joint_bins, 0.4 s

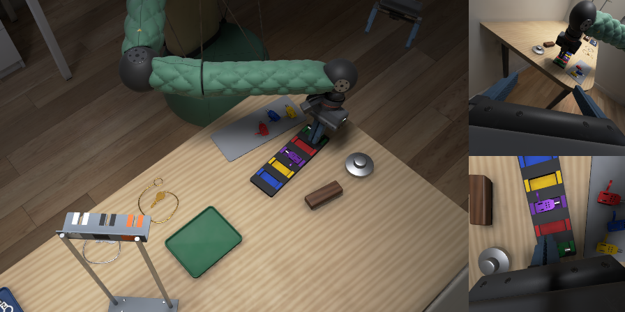R joints 88 49 -88 93 -106 104 -49, 847 -378 790, 0 -33 -94, -100 -2 1, 3. L joints 50 26 -37 107 -102 61 -9, 816 -32 897, 29 -88 -38, -92 -37 15, 110. Torso joints 451. Camera 1288 -1072 1963, -40 36 -84, 71 70 -4

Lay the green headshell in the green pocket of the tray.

126 128 126 128 125 127 127 0 128 128 128 128 128 128 128 255 128
